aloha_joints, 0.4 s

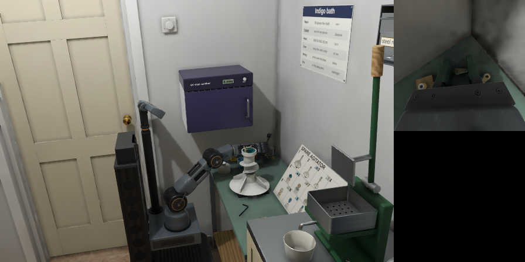R joints -14 45 54 56 50 105, 700 282 34, 39 75 -53, 89 -46 1, 30. Torso joints 110. Base. Camera 8 -1577 963, 12 93 -36, 99 -15 -6
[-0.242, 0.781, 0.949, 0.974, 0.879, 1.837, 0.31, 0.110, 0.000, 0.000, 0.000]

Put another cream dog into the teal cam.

[-0.241, 0.776, 0.913, 0.946, 0.900, 1.882, 0.22, 0.110, 0.000, 0.000, 0.000]
